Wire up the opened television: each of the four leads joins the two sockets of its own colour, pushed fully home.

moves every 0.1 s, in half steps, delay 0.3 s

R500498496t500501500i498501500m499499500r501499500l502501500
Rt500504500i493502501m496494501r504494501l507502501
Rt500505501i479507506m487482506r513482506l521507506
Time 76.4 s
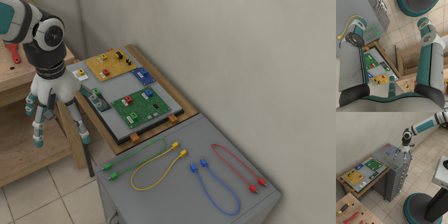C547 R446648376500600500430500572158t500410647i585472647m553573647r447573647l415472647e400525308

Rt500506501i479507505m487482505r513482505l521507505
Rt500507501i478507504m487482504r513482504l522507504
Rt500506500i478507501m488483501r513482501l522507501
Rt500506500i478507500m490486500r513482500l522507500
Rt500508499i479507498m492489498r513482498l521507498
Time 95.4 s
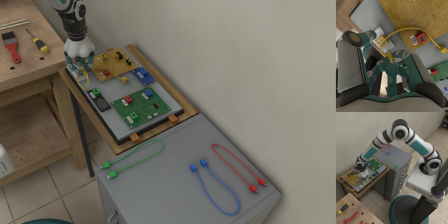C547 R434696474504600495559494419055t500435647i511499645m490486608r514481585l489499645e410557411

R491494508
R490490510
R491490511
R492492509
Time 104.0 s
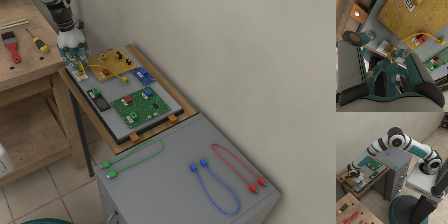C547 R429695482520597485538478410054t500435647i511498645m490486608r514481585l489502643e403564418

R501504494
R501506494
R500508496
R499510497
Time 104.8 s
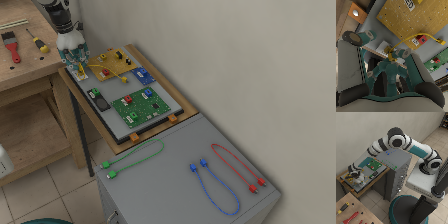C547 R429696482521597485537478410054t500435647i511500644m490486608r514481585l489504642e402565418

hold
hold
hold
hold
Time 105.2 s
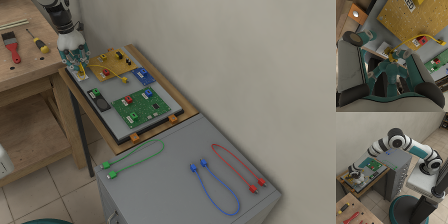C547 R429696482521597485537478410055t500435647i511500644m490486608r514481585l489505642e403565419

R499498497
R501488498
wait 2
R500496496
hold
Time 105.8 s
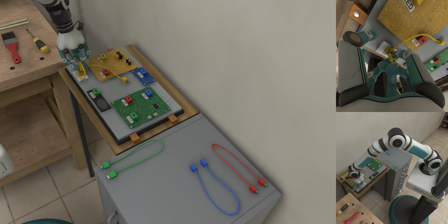C547 R429695482521597485537478410055t500435647i511498645m490486608r514481585l489503643e402564418

hold
hold
hold
R499498497
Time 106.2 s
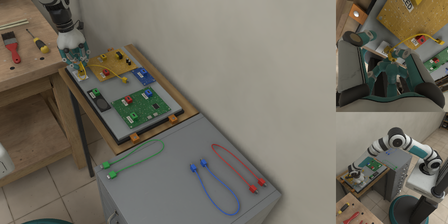C547 R429695482521597485537478410054t500435647i511498645m490486608r514481585l489502643e403564418

hold
R498498499501500498500
R498500499
R498502496
R499504495
R500506496
R500510496
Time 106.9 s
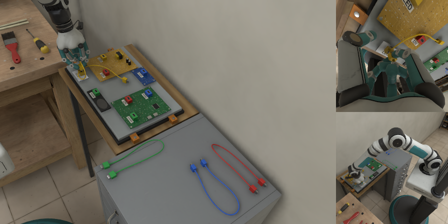C547 R429695482521597485537478410054t500435647i511498645m490486608r514481585l489502643e402564418

R501510498
R501512498
hold
hold
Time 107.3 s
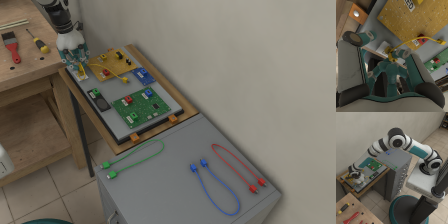C547 R429696482521597485537478410054t500436647i511499644m490486608r514481585l489504643e402565418

R500508496
hold
hold
hold
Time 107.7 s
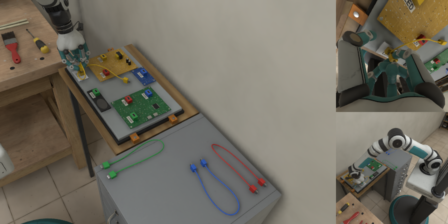C547 R429696482521597485537478410055t500435647i511500644m490486608r514481585l489505642e402565419

R500506496
R499498497
R501490498
R501490498
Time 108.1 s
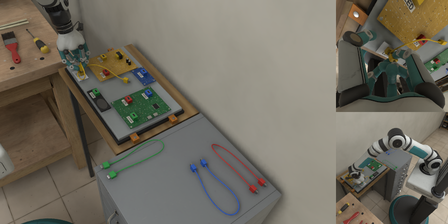C547 R429696482521597485537478410055t500435647i511500644m490486608r514481585l489505642e402565419

hold
hold
hold
hold
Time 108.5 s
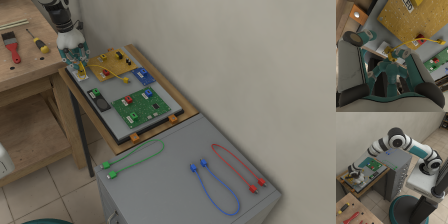C547 R429695482521597485537478410055t500435647i511498645m490486608r514481585l489502643e402564418

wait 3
R499498497499504502500
R501500498498506503500
R502500497497506505500
R501502494497504505500
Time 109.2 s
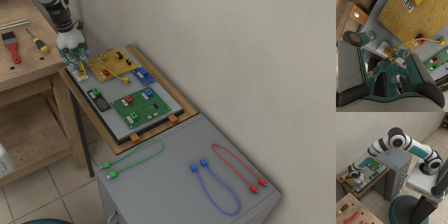C547 R429695482521597485536478410054t500435647i511497645m490486608r514481585l489502643e402564418

R501502494
R500504496500502500500
R499506497
R499508497
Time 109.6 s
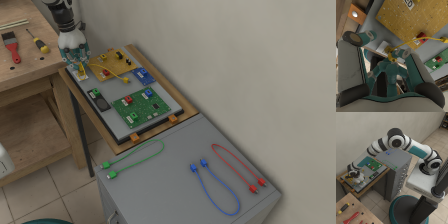C547 R429695481517597482534477409054t500435647i511498645m490486608r514481585l489502643e404565419

R499510497
R499512497
hold
hold
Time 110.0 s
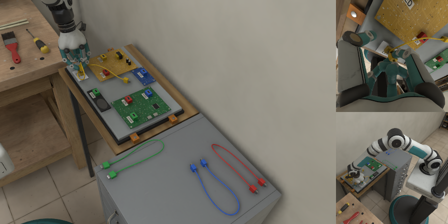C547 R429696482517597482533477409054t500435647i511499644m490486608r514481585l490504643e404566419

hold
hold
hold
R500498496
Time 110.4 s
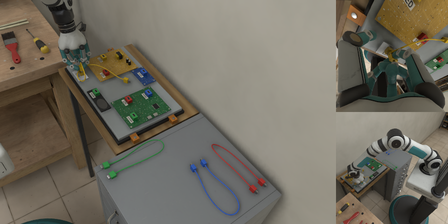C547 R429696482517597482533477409055t500435647i511500644m490486608r514481585l490504642e404566419

R501490498
R501490498
hold
hold
hold
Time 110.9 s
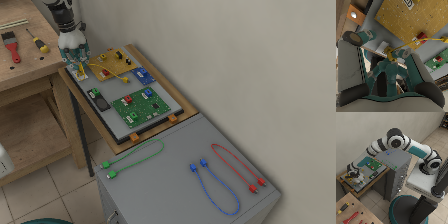C547 R429695482517597482533477409055t500435647i511498645m490486608r514481585l489502643e404566419

hold
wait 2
R496496502
R492498507503500502500
R487500511507500504500
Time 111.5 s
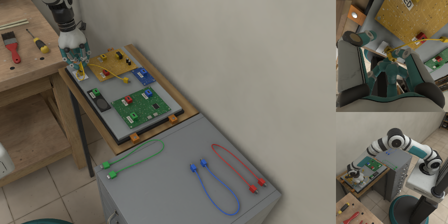C547 R429695482517597482533477409055t500435647i511498645m490486608r514481585l489502643e404565419

R487500515509500505500
R487504515510500506500
R488510514509502508500
R491508511
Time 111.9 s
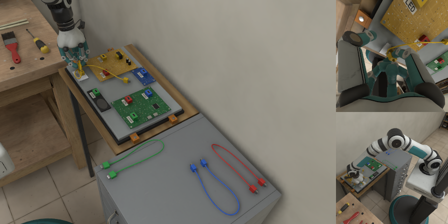C547 R426695485515598486534482408055t500435647i511498645m490486608r514481585l489502643e403566419

R493502508503500502500
R499498497503498499500
R504492489499498497500
R507484483497496494500
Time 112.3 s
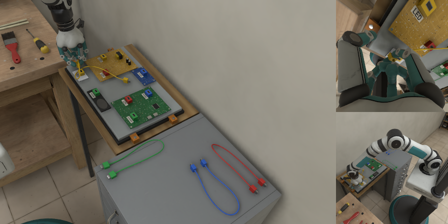C547 R424697488512599490534487407055t500435647i511498645m490486608r514481585l489502643e403567419

R506478485496494491500
R510480483494492490500
R512490479493492489500
R513498482
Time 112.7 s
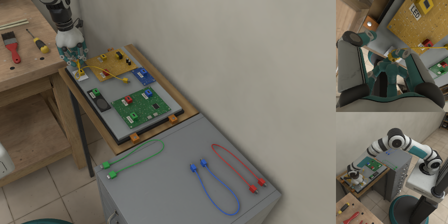C547 R426695486516598489536484408055t500435647i511498645m490486608r514481585l489502643e402564418

R510502490498498496500
R506502494
hold
hold
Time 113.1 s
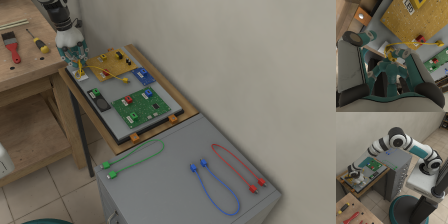C547 R428694483522597486539479410055t500435647i511498645m490486608r514481585l489502643e402563418

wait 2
R502498497498502503500
R502500497497506505500
R501502494497506505500
R500502491
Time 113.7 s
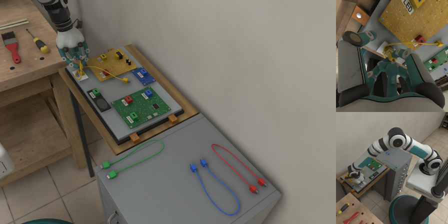C547 R428694483522597486539478410055t500435647i511498645m490486608r514481585l489502643e402564418

R500502491
R499504493
R500506496
R499506497
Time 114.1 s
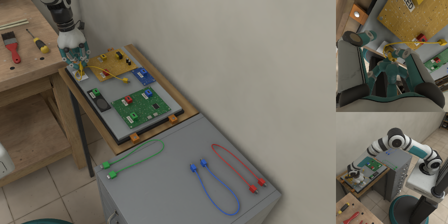C547 R429695482518597483537477410055t500435647i511498645m490486608r514481585l489502643e403565418

R499506497
R499508497
hold
hold
